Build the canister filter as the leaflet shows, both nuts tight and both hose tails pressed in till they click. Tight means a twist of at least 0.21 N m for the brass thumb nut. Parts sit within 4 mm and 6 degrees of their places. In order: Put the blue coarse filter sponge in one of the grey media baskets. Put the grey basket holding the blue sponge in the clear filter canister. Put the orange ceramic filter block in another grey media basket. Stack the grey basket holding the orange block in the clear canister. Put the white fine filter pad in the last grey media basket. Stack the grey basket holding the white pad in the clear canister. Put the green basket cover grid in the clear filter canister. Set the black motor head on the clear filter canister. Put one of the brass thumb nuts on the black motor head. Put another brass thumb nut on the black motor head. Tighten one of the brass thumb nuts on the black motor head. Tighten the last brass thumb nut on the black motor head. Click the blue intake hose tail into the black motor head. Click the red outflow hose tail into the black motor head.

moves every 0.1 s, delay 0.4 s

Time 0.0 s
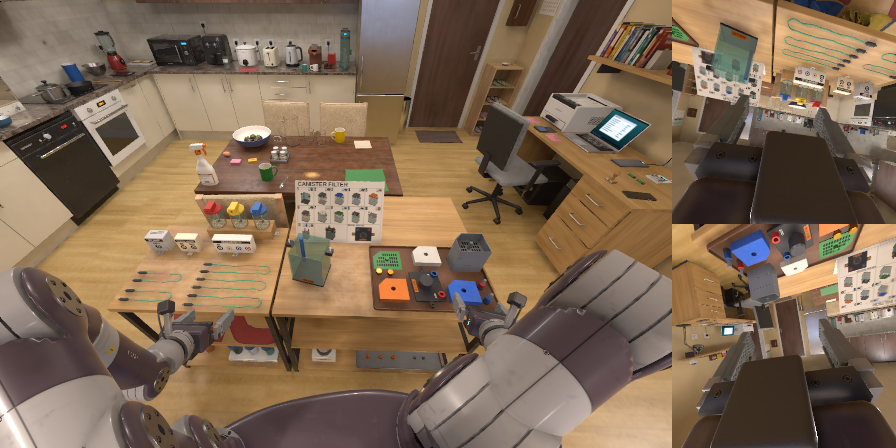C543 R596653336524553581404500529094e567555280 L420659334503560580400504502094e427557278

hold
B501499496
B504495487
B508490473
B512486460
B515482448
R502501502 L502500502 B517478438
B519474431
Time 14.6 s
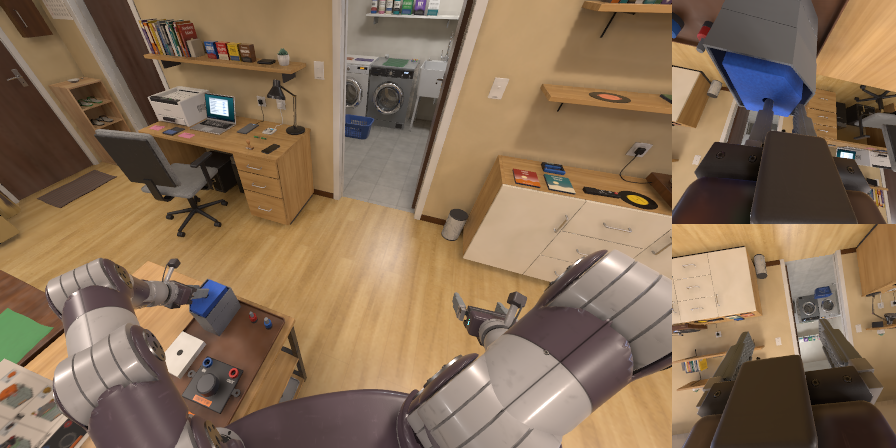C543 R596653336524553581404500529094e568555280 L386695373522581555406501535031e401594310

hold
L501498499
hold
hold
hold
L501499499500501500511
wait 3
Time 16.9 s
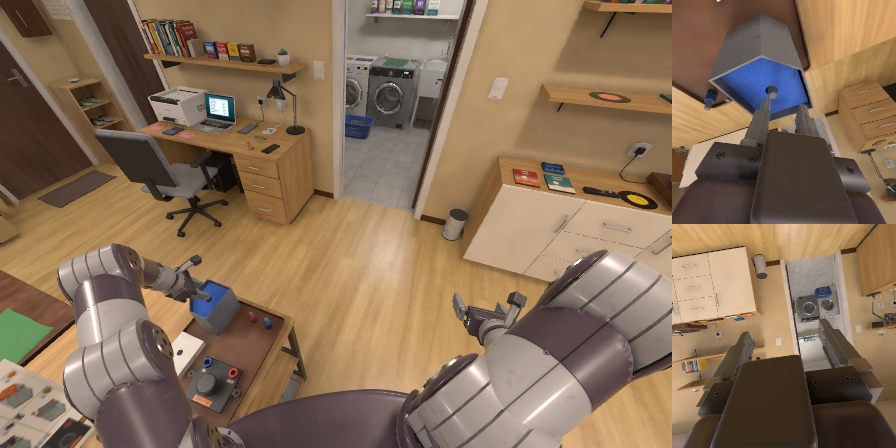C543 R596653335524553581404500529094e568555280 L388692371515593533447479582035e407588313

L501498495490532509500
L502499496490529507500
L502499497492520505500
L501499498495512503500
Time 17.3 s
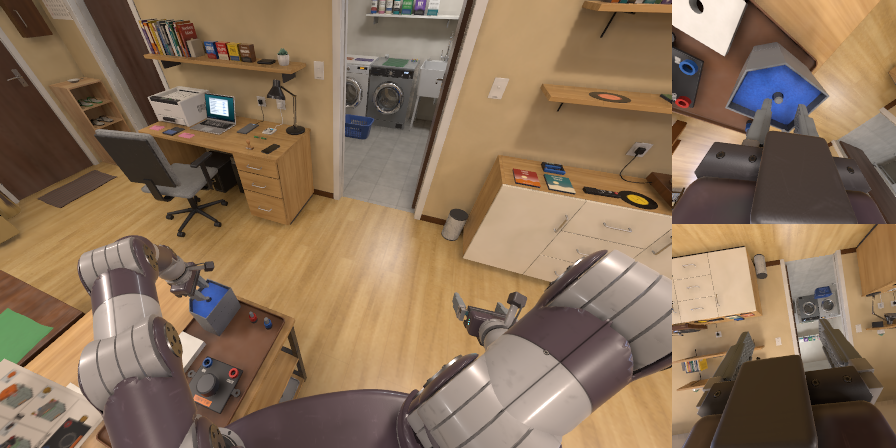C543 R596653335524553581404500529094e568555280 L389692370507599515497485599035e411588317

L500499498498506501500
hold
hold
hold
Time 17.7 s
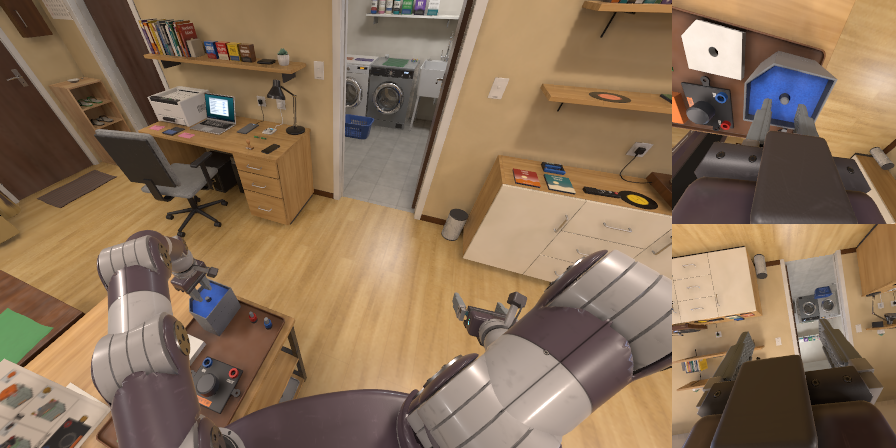C543 R596653335524553581404500529094e568555279 L390692368500600500535500594035e415591321

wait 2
L501504500
L501510501
L501516501
L501518500501500500500
L501514500
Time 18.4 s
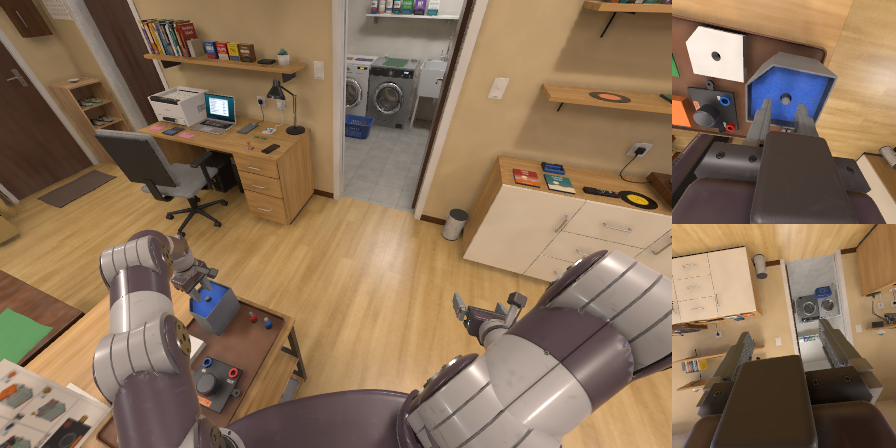C543 R596653335524553581404500529094e568555280 L390692368500600500537500593035e415591321

L500508499
L500504499
hold
hold
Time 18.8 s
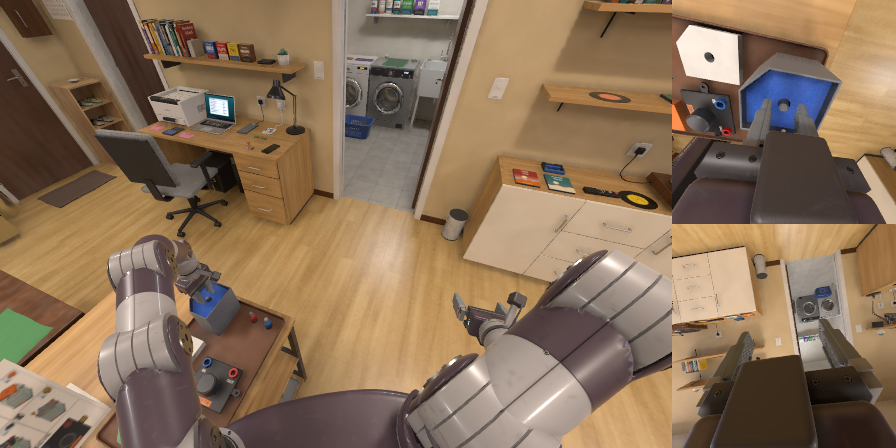C543 R596653335524553581404500529094e568555279 L390699369500600500537500593035e415597322

L500499499500500500465
hold
hold
hold
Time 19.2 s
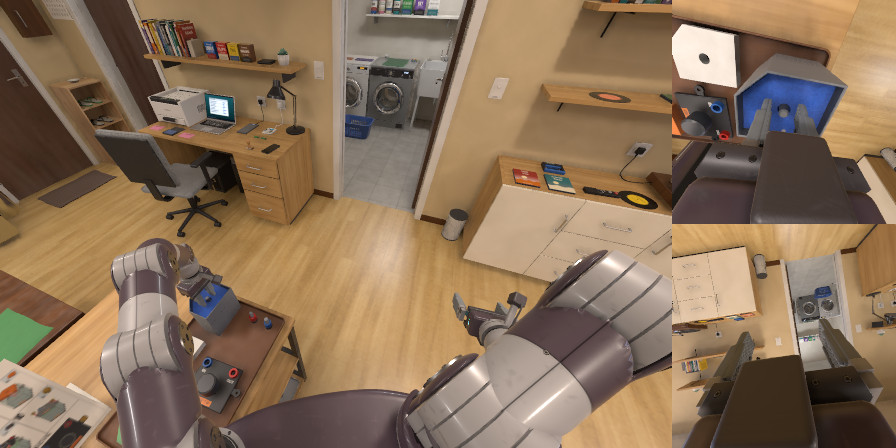C543 R596653335524553581404500529094e568555280 L390701369500600501537499593035e415598322

L501499500
hold
hold
L500499499
hold
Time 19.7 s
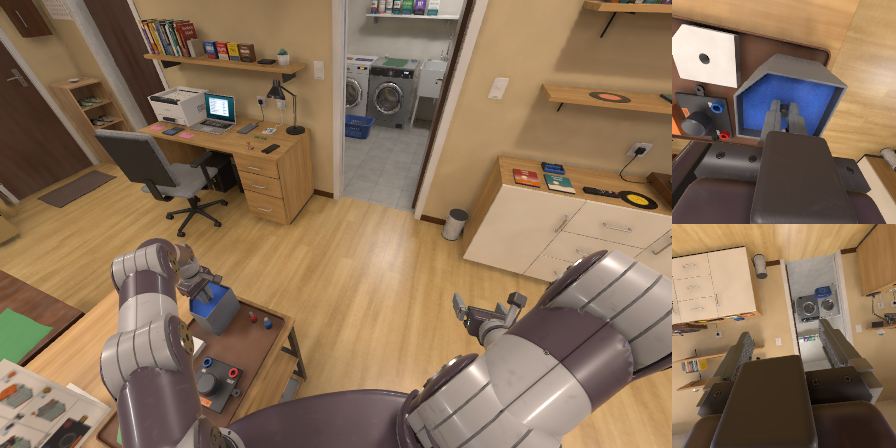C543 R596653335524553581404500529094e568555280 L390701369500600500537500593013e415598322

L500498499
L500490498
L499481494
L496473477
L492470459500501500500
L488474443500503500500
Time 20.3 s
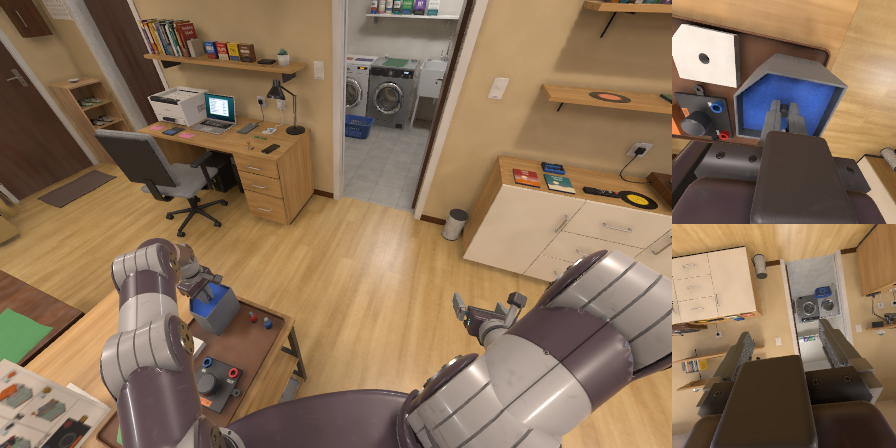C543 R596653335524553581404500529094e568555279 L390699369500600501537500593013e415597322

L487481435499503499500
L486486432499503499500
L486489432499503500500
L486489432498503500500
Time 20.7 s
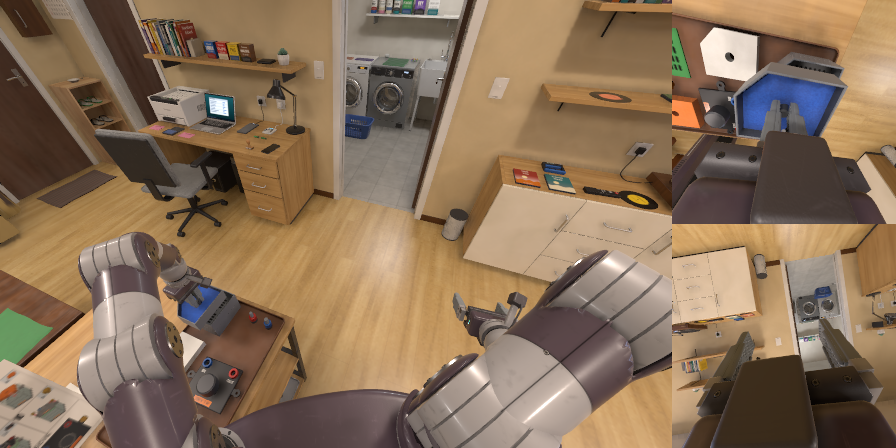C543 R596653335524553581404500529094e568555279 L387689354499600502539499592013e412581313

L487489432498503499500
L487489432499504499500
L486489432499504500500
Re499500500 L486489432499503500500e488484460
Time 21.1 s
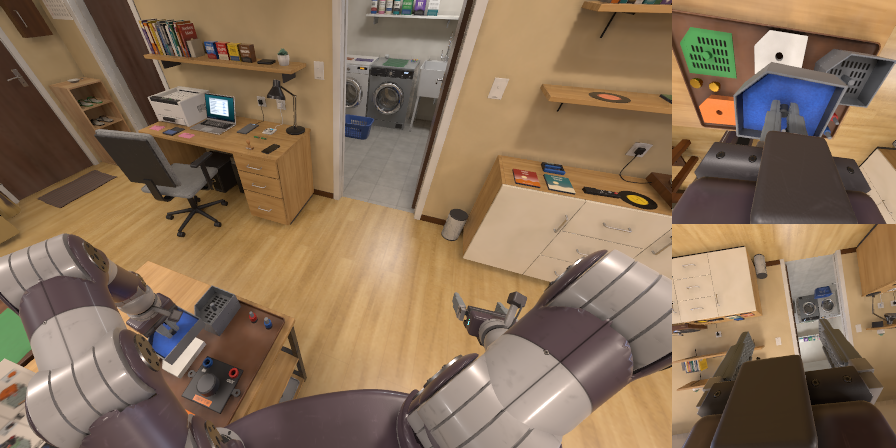C543 R596653336524553581404500529094e568555280 L381684330500600502542499591013e409571302

L486489432499503500500
L486489432499503500500
L486490433499503500500
L487489433499503500500
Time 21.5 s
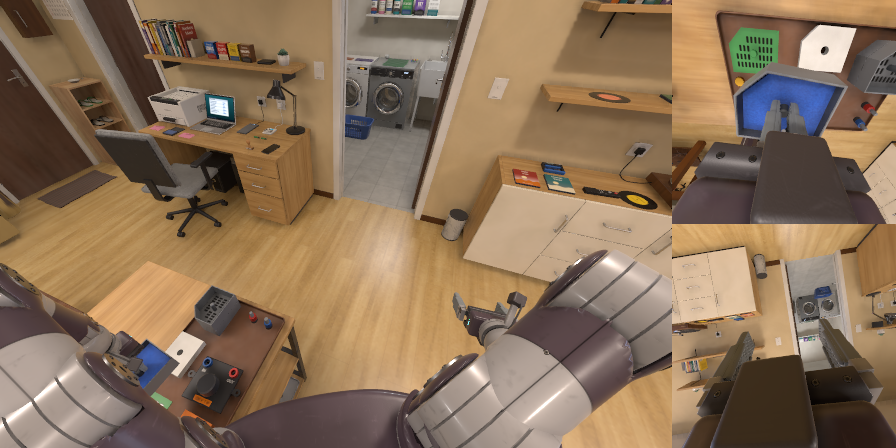C543 R596654336524553581404500529094e567556280 L373680298500600501547499588013e402562281

L486489433499503500500
L486489433499503500500
L485490433499503500500
L486490433499503500500
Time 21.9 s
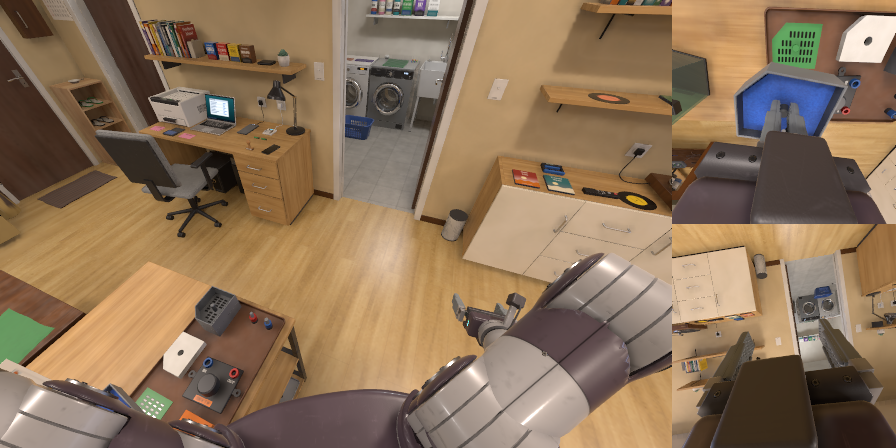C543 R596654336524553581404500529094e568556280 L367676270500600501552499586013e400558264

L486491435499503500500
L488494443498503500500
L490498455498502500500
L494502471499502500500
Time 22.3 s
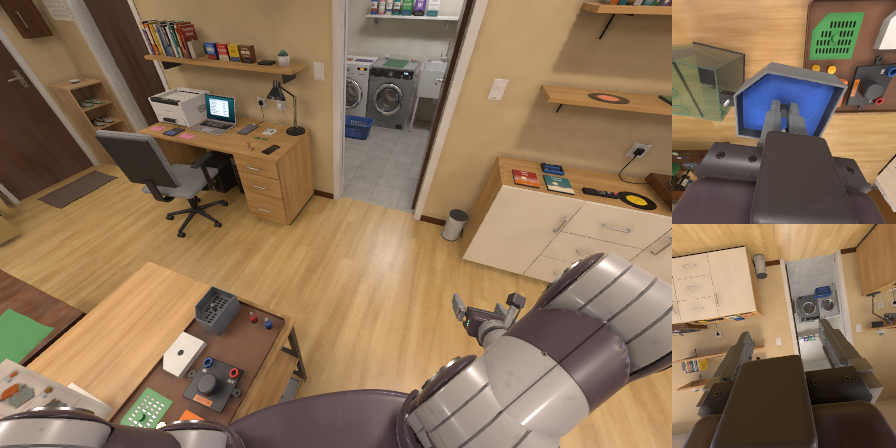C543 R596654336524553581404500529094e568556280 L361672246500600502555499584013e399557251

L497505485
L499504494
L500501499
hold
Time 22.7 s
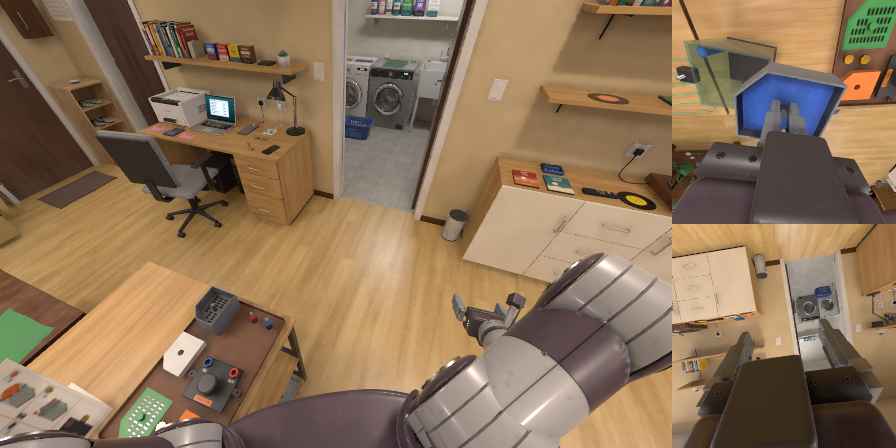C543 R596654336524553581404500529094e568556281 L356671223500600501558499581013e398561237

hold
hold
hold
L500499501
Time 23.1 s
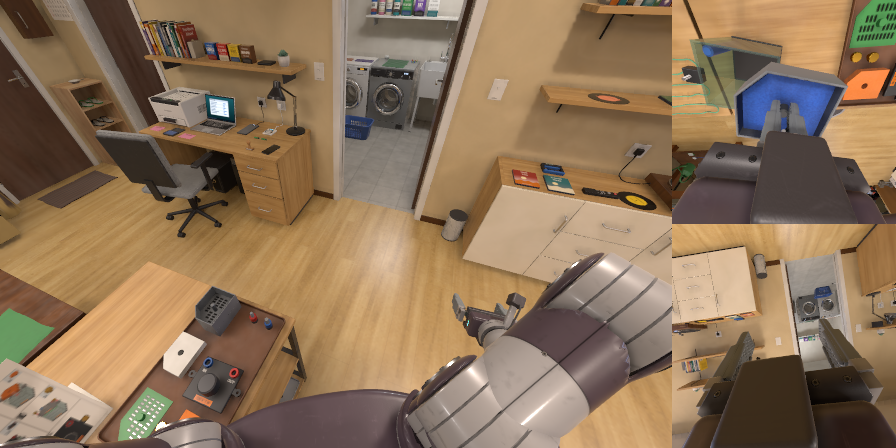C543 R596654336524553581404500529094e568556280 L356672221500600500559500581013e397562236

L500499502
L501499502
hold
hold
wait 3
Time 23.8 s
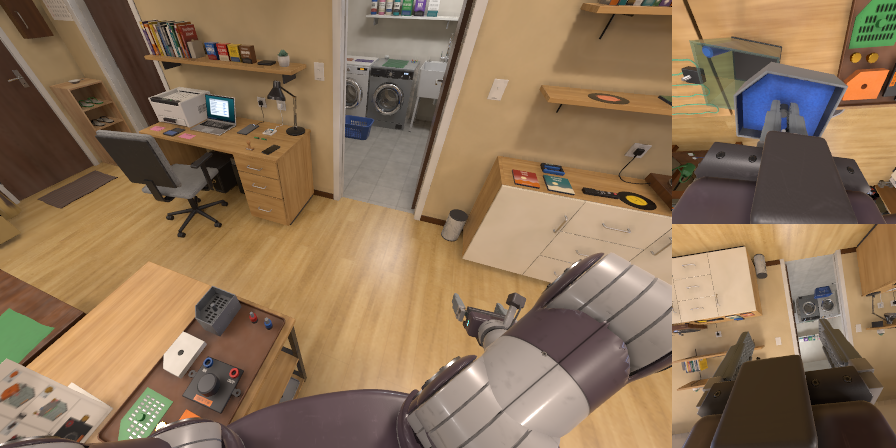C543 R596654336524553581404500529094e568556280 L356672222500600500559500581013e397562236

hold
L497498495
L492497487
L484498474500499500500
L477500464499498501500
L478507465
L483513473499499501500
L491514485
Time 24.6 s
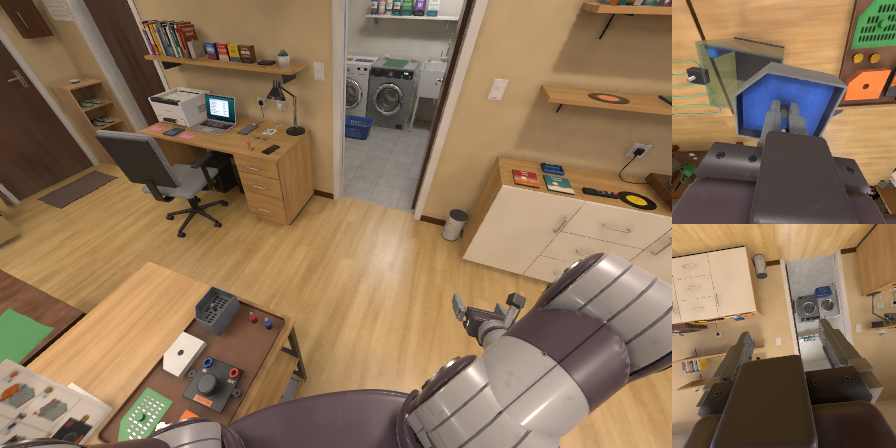C543 R596654336524553581404500529094e568556280 L354672219501600500559499581013e396563235

L497512495
L501506500
hold
hold
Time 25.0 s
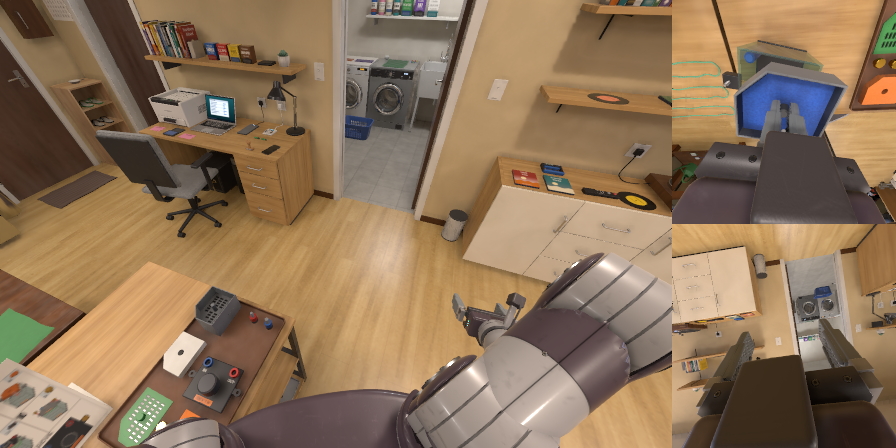C543 R596654336524553581404500529094e568556281 L345676205500600500557500582013e391573227

L501499501
hold
hold
hold
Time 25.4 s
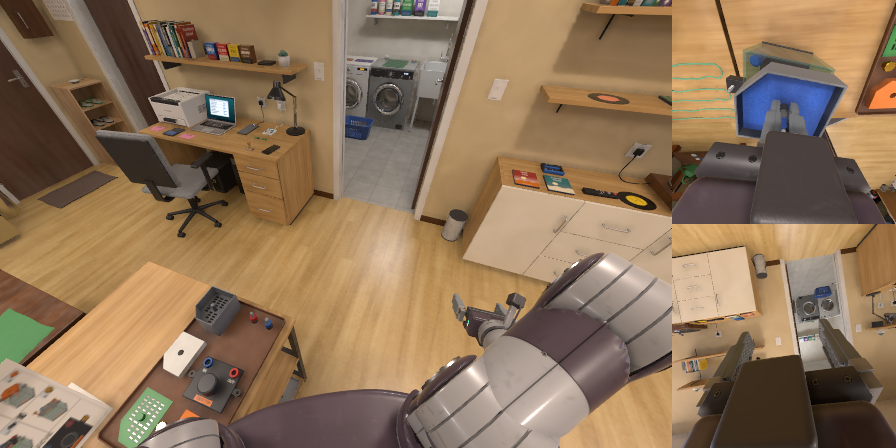C543 R596654336524553581404500529094e568556280 L344678204500600499557501582013e390574226

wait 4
L500501501500499499500
L499503501
L500504501
L501505501499500500500
L501506501
L501506501
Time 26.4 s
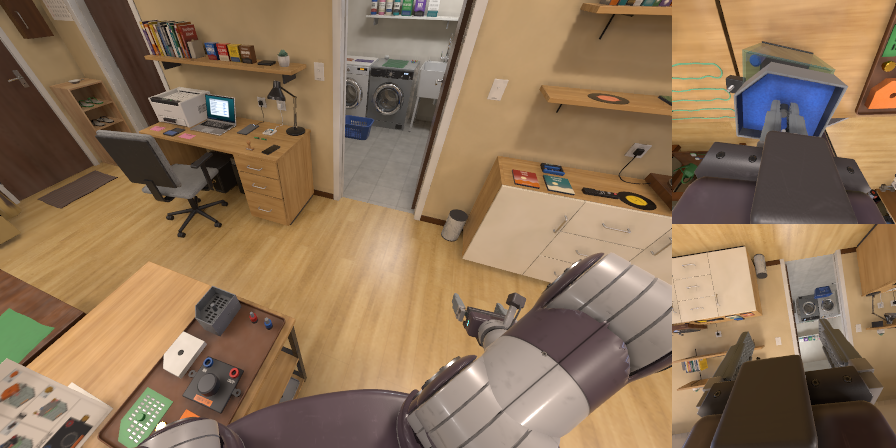C543 R596654336524553581404500529094e568556280 L344679204501600500556500583013e390575226

hold
hold
hold
L501506501
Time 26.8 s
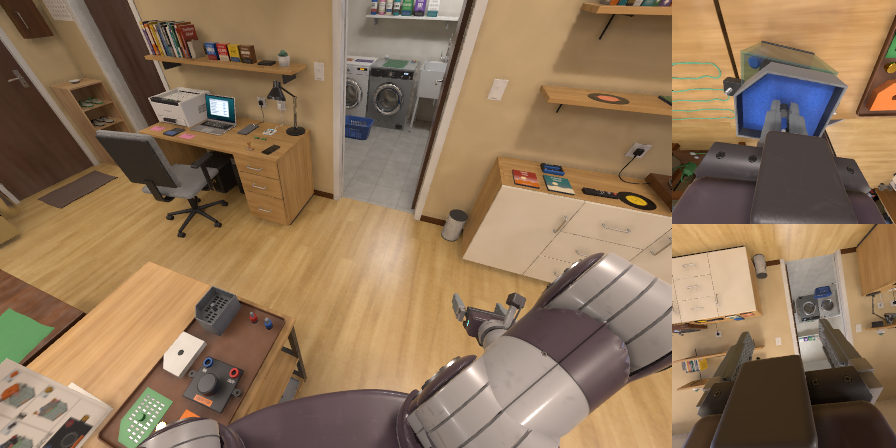C543 R596654336524553581404500529094e568556280 L344682204501600499556501583013e389577226

L501514501
L501526501
L500535501
L501540501
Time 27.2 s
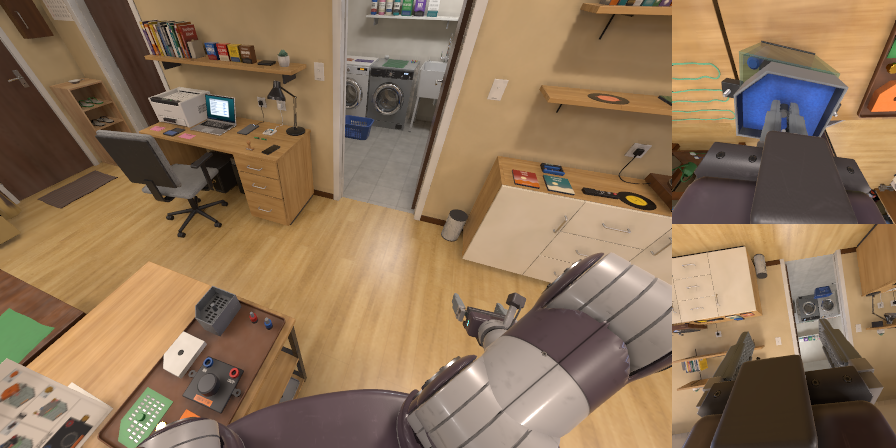C543 R596654336524553581404500529094e568556280 L344683204501600499556501583013e389577226

L501540501
L501541501
L501540501
L501537501
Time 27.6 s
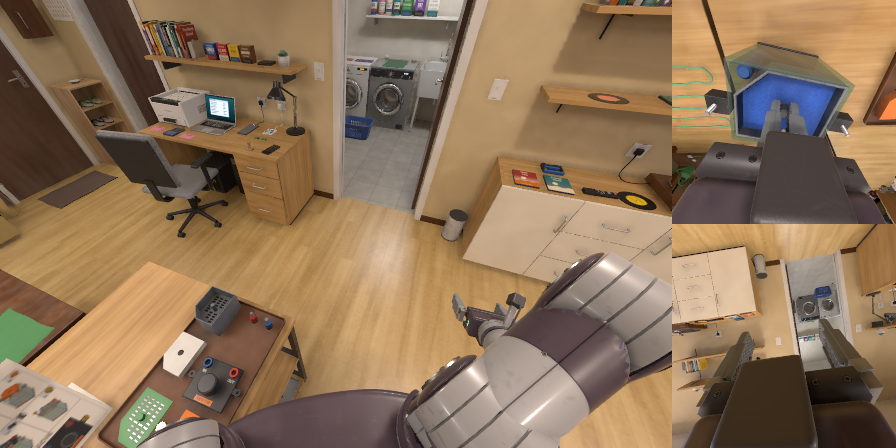C543 R596654336524553581404500529094e568556280 L344698204501600499556500583013e385588224

L501532500
L501522501
L501512501
L501505501
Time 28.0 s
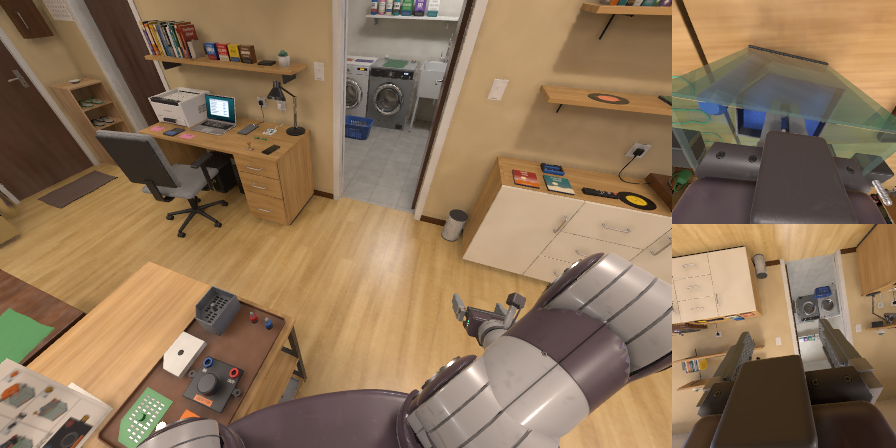C543 R596654336524553581404500529094e568556280 L344713204501600499556500583013e382599223

L501503500
hold
hold
hold
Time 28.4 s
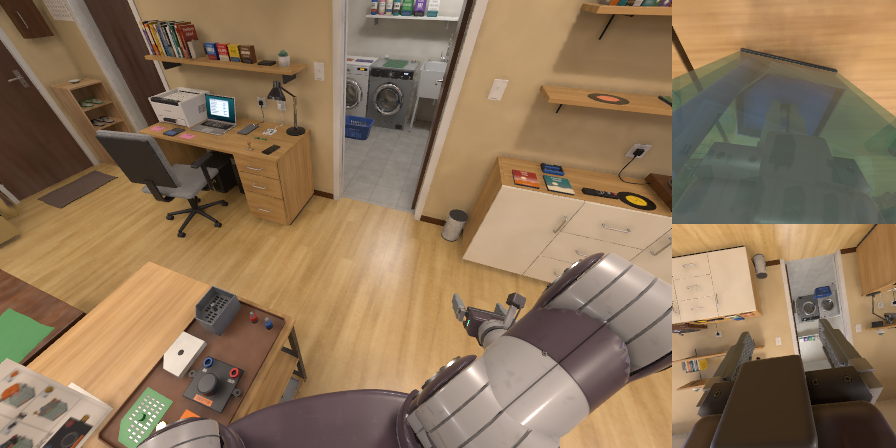C543 R596654336524553581404500529094e568556280 L344722204501600499556501583013e381608222

L501498501
L501498501500500500517
hold
hold
hold
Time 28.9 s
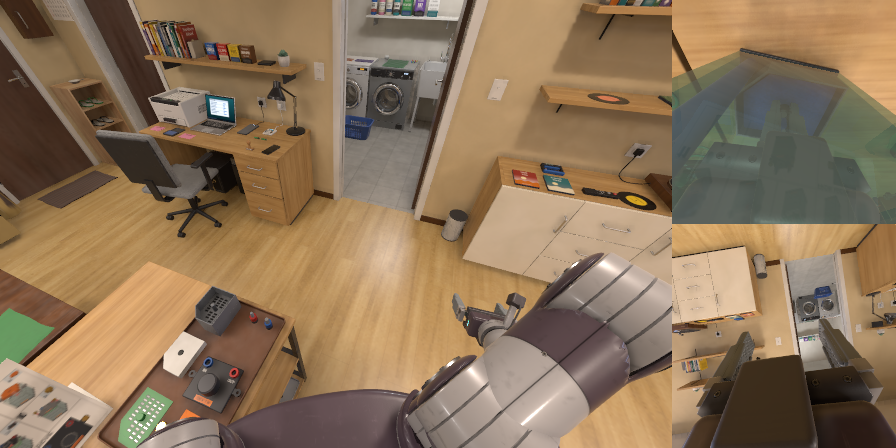C543 R596654336524553581404500529094e568556280 L344722204501600499556501583013e381609222

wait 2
L501491501
L501480501
L500463500500500502500
L500450501499500503500
L500440505498501504500
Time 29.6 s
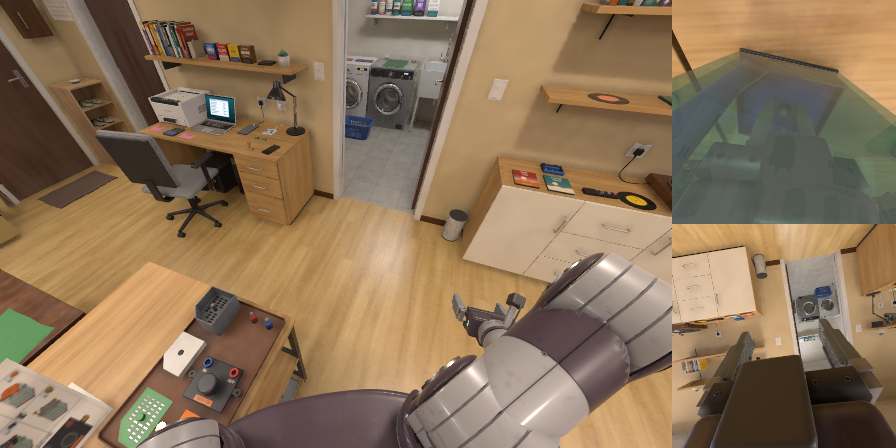C543 R596654336524553581404500529094e568556280 L344722204501600499556500583030e381608222

L501437511498503504500
L503440524499505504500
L505447537499508504500
L507459550499511504500
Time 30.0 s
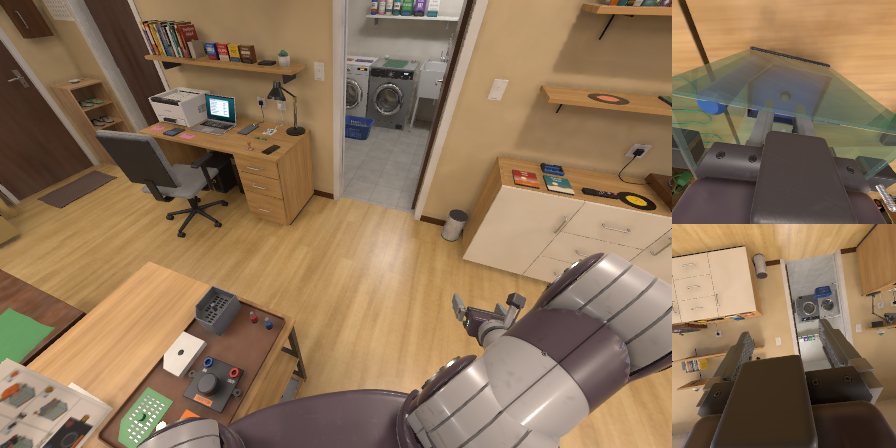C543 R596654336524553581404500529094e568556281 L344709204498600498556503583030e383596223

L509470559499514504500
L509477563499516504500
L509481565500517504500
L509483565500517504500
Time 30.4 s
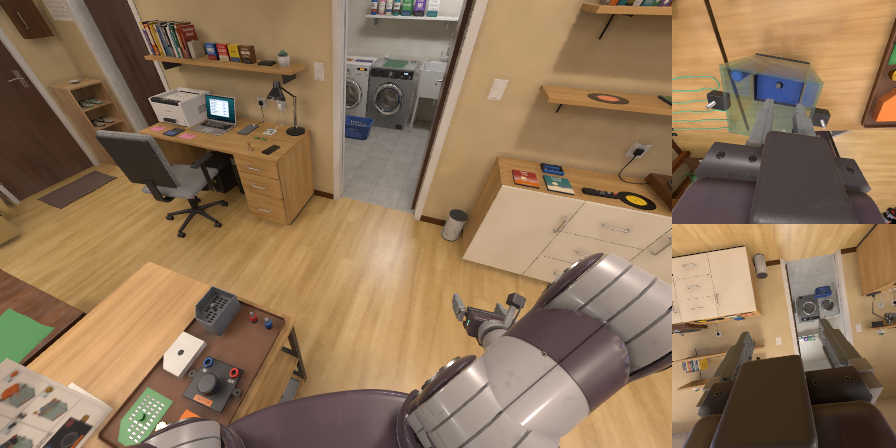C543 R596654336524553581404500529094e568556281 L345682216490599496563510577030e392569235

L510483565501518504500
L510482566501519505500
L509483566501520505500
L509484565502519504500
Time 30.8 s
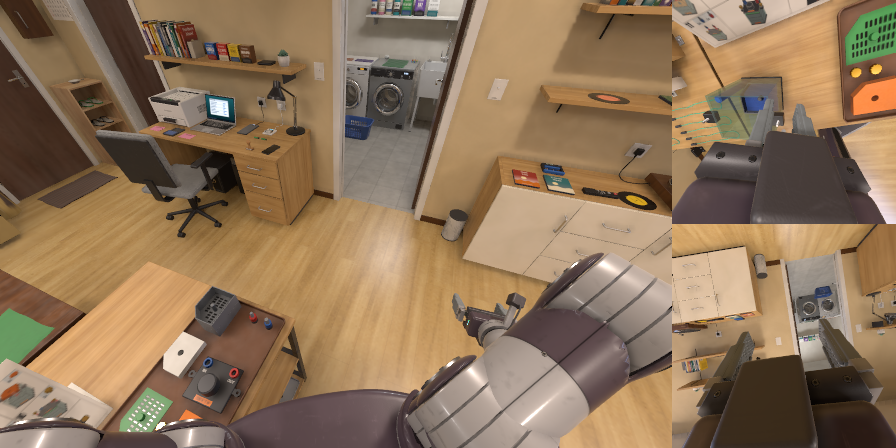C543 R596654336524553581404500529094e568556280 L348673238483598496576515563030e398560246

L509484562502518504500
L508486554502516504500
L506489543502513503500
L505492530502509501500
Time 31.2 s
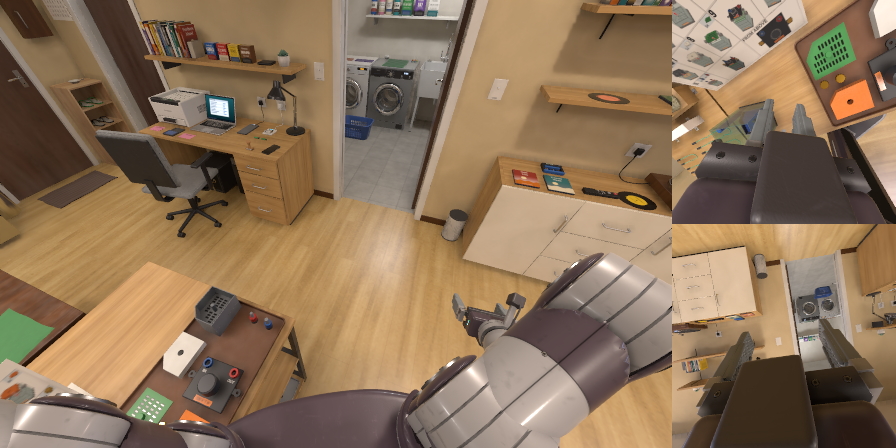C543 R596654336524553581404500529094e567556280 L352665269475597503590522538030e407553263

L503495519502505501500
L501498510
L501499503501501500500
hold
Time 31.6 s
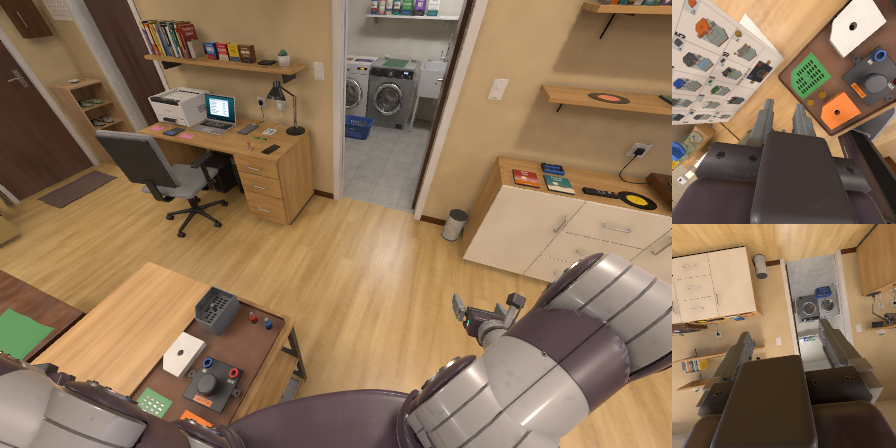C543 R596654336524553581404500529094e567556280 L356660289471595510594526519030e412550269

hold
hold
hold
hold
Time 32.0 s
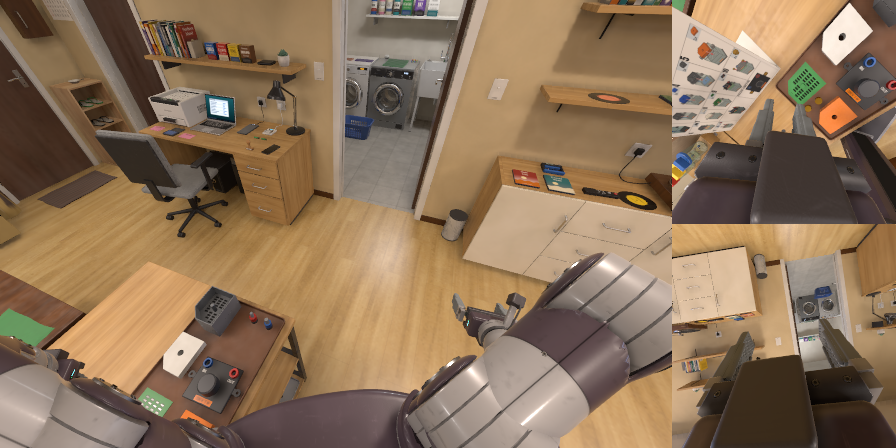C543 R596654336524553581404500529094e568556280 L356659293471595512595527517030e412550270

L500500500
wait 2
L500499499
hold
B501499503
B502498511
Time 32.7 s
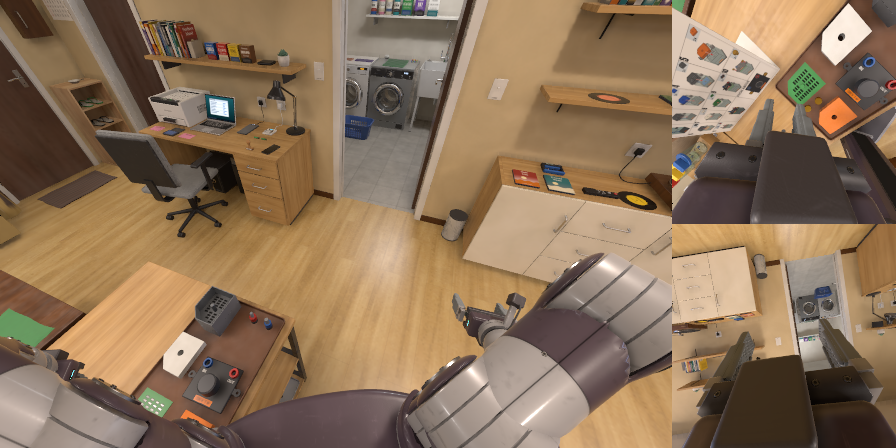C543 R596654336524553581404500529094e568556280 L356660293471595512595526517030e412550270

B505495523
B508492536
B511490548
L502499502 B513488558
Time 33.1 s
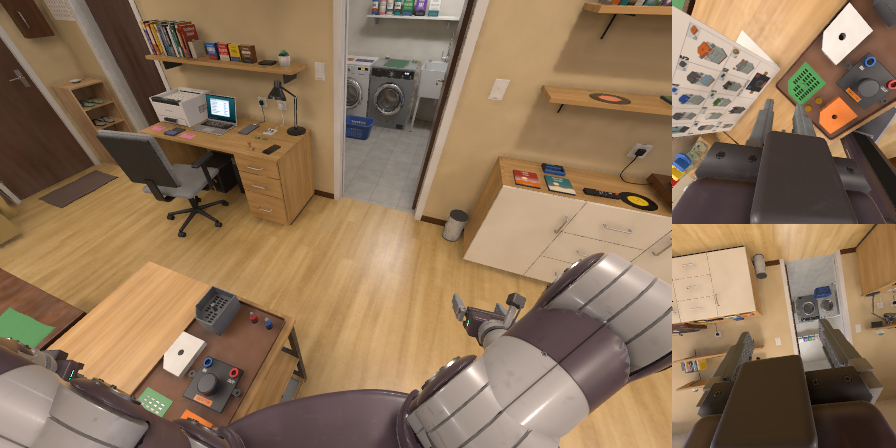C543 R596654336524553581404500529094e568556280 L356659293471595512595526517030e412550270

B515486566
B517485572
B518485577
B518484579
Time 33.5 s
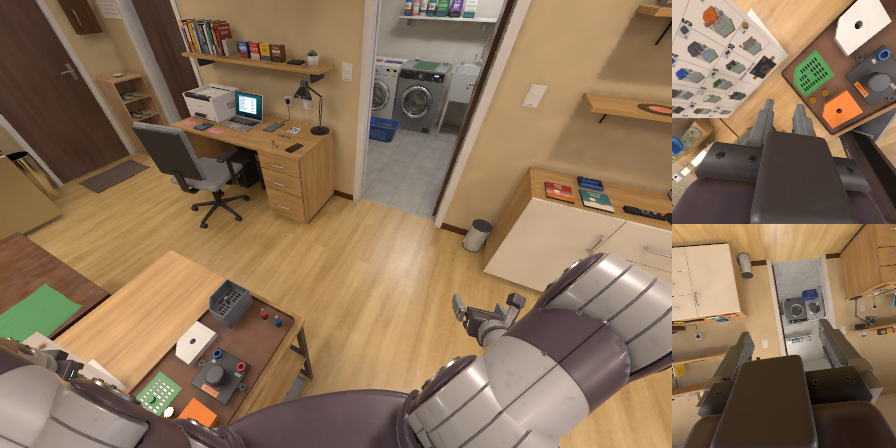C543 R596654336524553581404500529094e568556278 L356659293471595512595526517030e412550271

B518484579
B517485576
B516486571
B515487564
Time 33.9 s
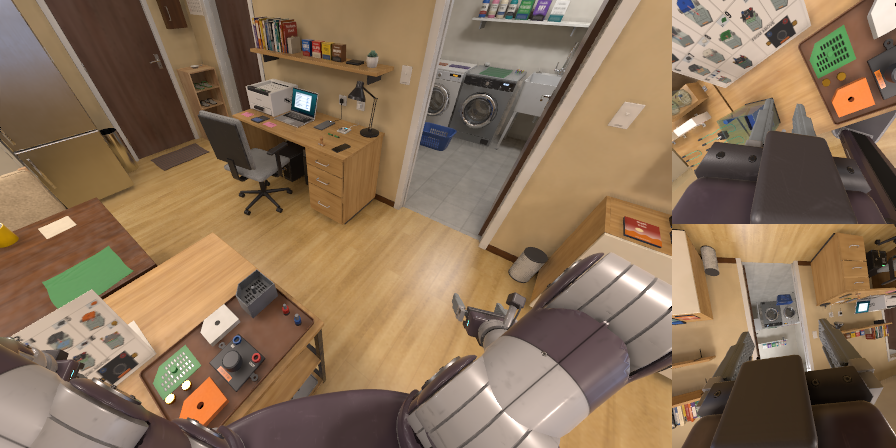C543 R596654336524553581404500529094e567556280 L356659293471595512595526517030e412550270

B513488557
B510490547
B507492535
B505495523
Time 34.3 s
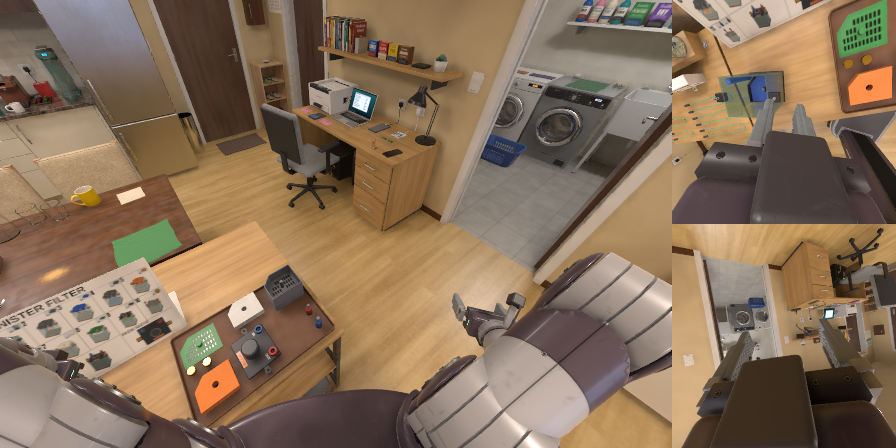C543 R596654336524553581404500529094e567556280 L356659293471595512595526517030e412550270

hold
hold
hold
hold
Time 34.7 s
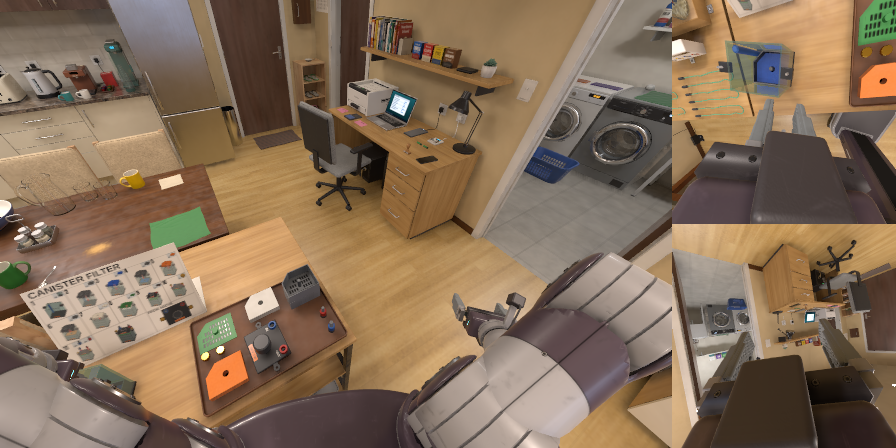C543 R596654336524553581404500529094e567556279 L356659292471595512595526517030e412550270

hold
hold
R493503499497496497497e500499501 L503503503500504503500
R484507498494491494490e501498503 L505509505499509506494
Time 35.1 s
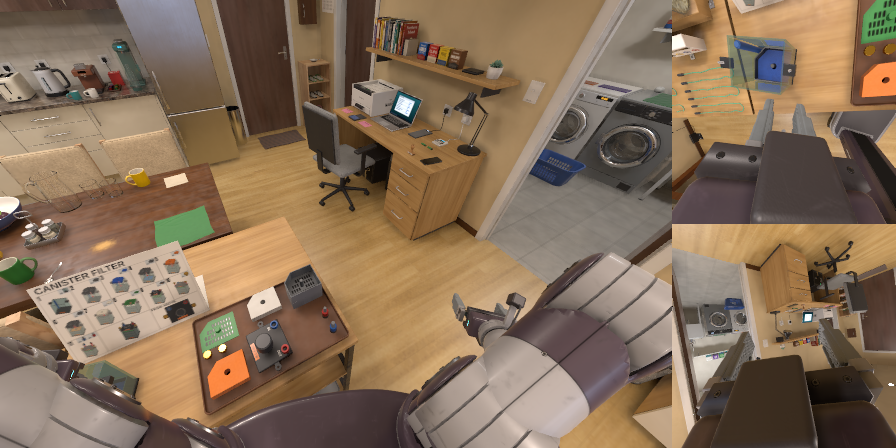C543 R596654336524553581404500529094e568556280 L356660293471595512595526517030e412550270

R474511496491485491500e502497506 L510517510499517512500
R465514495489480488491e500497509 L514524516499524518489
R458517495487474485500e497498511 L517528520498528523500
R453519494487469483491e494500512 L519530521497530525495e486530521
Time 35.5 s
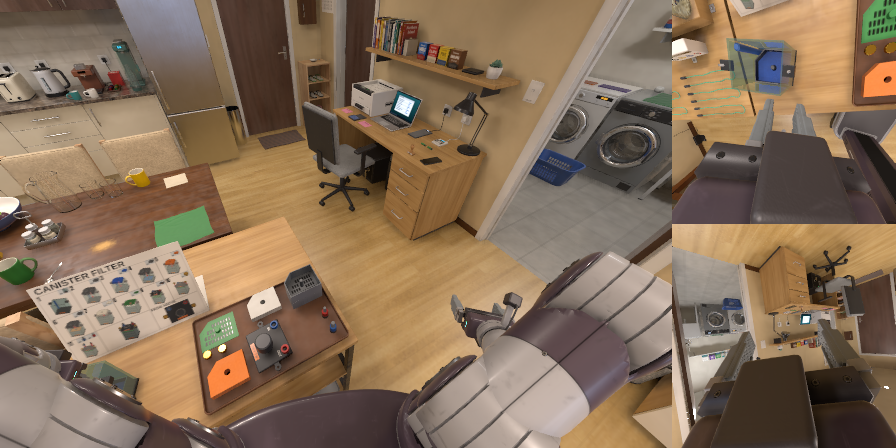C543 R593655335523555581403503525084e567556280 L357661293469594513595529513030e412551270

R451520493487465483500 L520530521497530526500
R449520492488463483491 L521531522496530525496
R450520491489461483500e485502516 L524533521492531515500
R450519491490459483491e485503522 L527535519487532503494
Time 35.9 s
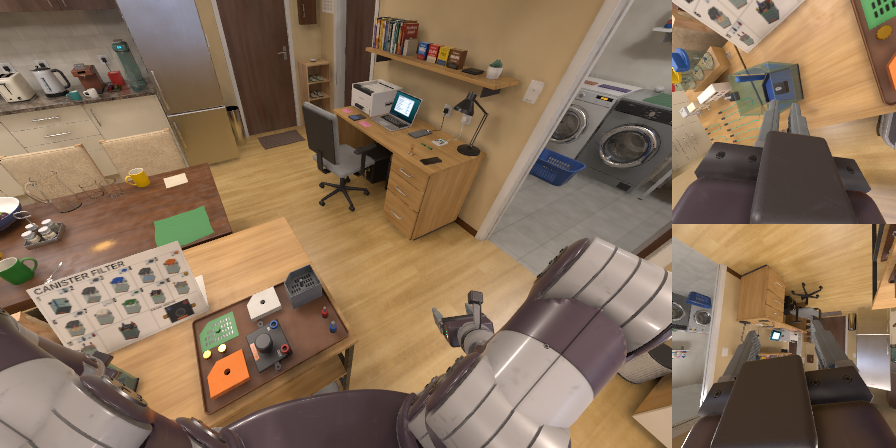C543 R575662333507567574405527485066e566555285 L363673301449582526578557475012e409559277

R451519491492457483500e481504523 L529537519485533495500
R452519491493456483491e477505524 L530537518484535491500
R452519490494455484500e472506523 L529537517485536490500
R451519490495454484491e467507519 L528536516486537490500
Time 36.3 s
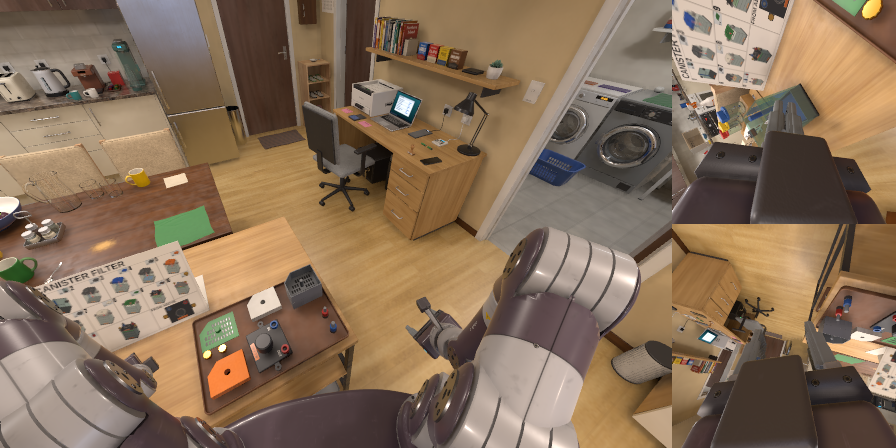C543 R557670330489578562432540439048e561556289 L372685309445573541548568445000e404573285

R452519490496454485500 L528535515488537491500
R453518490497453486491 L526533514490535491500
R454518490497454486500 L522529510492530492500
R455518491498454487491 L517523507495524494500
